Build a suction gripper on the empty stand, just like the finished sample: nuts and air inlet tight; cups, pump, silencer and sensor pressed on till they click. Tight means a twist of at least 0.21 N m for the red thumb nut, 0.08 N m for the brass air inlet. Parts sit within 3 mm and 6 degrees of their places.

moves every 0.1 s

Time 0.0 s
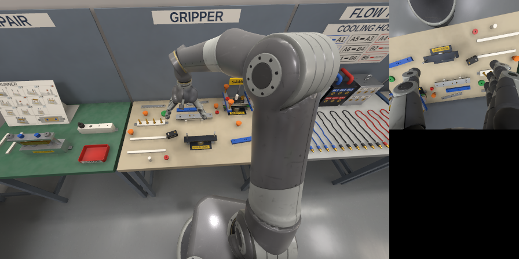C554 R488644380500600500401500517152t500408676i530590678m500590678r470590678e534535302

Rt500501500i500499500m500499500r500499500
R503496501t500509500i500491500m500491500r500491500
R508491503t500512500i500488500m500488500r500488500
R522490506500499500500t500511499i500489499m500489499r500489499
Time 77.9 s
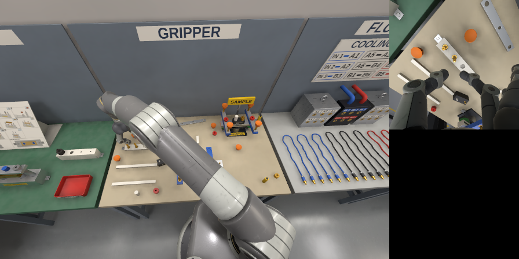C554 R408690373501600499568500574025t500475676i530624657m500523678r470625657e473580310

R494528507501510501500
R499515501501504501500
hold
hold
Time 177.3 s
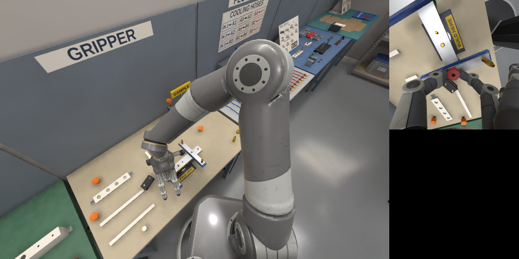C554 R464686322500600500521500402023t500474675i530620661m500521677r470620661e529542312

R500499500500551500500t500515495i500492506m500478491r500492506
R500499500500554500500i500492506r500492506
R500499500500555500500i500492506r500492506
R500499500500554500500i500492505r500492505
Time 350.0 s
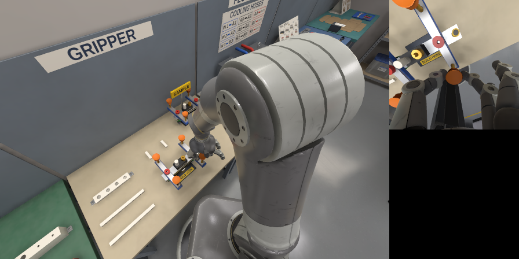C554 R509676337506600501597494523027t500473676i530594676m500524679r470595676e519528279

R500505500
hold
hold
R500503500t500515495i500502500m500475491r500501500
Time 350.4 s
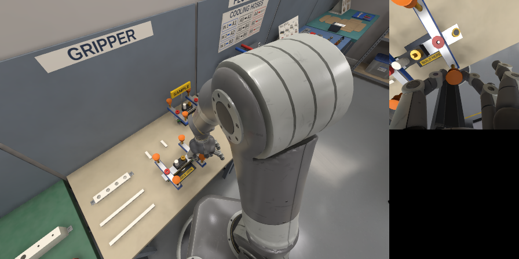C554 R509677337505600501597495523027t500473676i530594676m500524679r470595676e518528280

R500504500t500523491i500504499m500463483r500503499
R500506500t500528488i500502499m500457477r500502499
R500508500i500499500m500456477r500499500
R501508500
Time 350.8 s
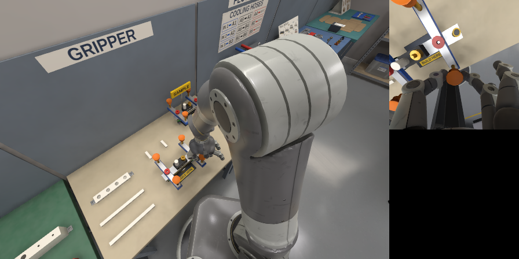C554 R508678337505600501597495523025t500475675i530596675m500524678r470596675e517529281

R501508500i500499501m500457478
hold
hold
R501504500
R501500500
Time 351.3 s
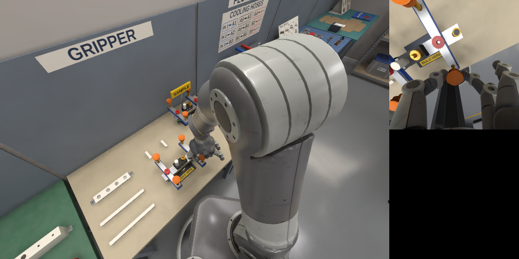C554 R509678337505600501597495523025t500475675i530595676m500524678r470595676e518529281

R501498500
R500497500
hold
hold
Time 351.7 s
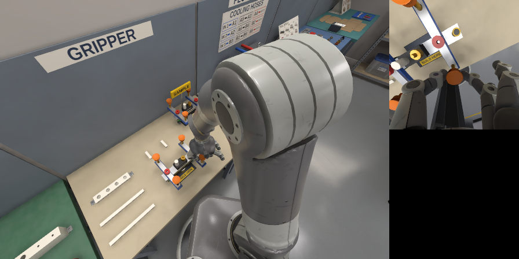C554 R509677337506600501597494523026t500475675i530595676m500524678r470595676e518528280

Rt500521492i500499500m500466485
Rt500507498i500499500m500488496
Rt500499500i500501500m500501500
Rt500498500i500501500m500502500
Rt500497500m500502500
